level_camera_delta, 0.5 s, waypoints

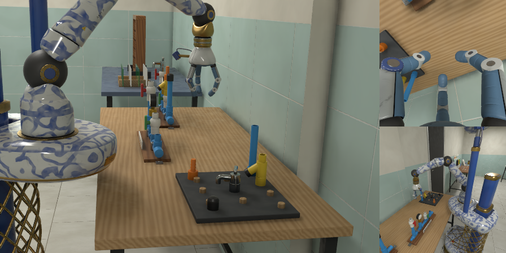R 48 267 1541, 1 100 3, 73 -3 68, 47, tips 0 -31 147, 27 16 146, -28 16 147. Base. Camera 1259, 1 25 97, 100 -3 0

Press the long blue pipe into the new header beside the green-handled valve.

R619521347498505501501t500500500i501500500m500500500
